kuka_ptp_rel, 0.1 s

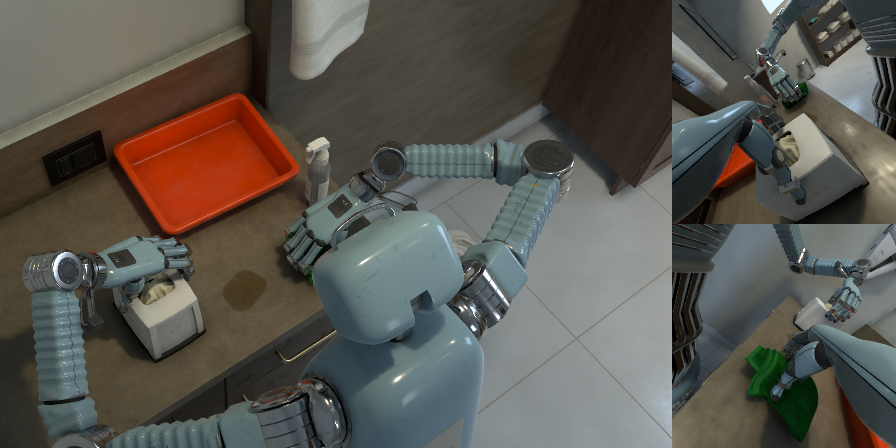R joints 49 85 -47 122 123 -48 -59, 404 -125 826, 0 0 -100, 0 100 0, 44, tips 16 55 128, 25 115 127, 6 116 127, -11 116 122, -27 121 106. L joints 45 63 -6 100 112 -92 -50, 479 192 917, 0 2 -100, -1 100 2, 108, tips 16 -22 127, 24 -147 128, 6 -147 127, -11 -145 122, -27 -146 106. Torso joints 268. Camera -252 499 2315, 39 -39 -83, -60 -79 9

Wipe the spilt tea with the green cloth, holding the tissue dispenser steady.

R: GRIP(39.9)
R: SET_index({index_x 0.0, index_y -1.3, index_z 0.0})
R: SET_middle({middle_x 0.0, middle_y -1.4, middle_z 0.0})
R: SET_ring({ring_x 0.0, ring_y -1.4, ring_z 0.0})
R: SET_little({little_x 0.0, little_y -1.2, little_z 0.0})
L: GRIP(89.0)
L: SET_thumb({thumb_x 0.0, thumb_y -1.9, thumb_z 0.2})
L: SET_index({index_x -0.1, index_y 1.1, index_z 0.0})
L: SET_ring({ring_x 0.0, ring_y 1.5, ring_z 0.8})
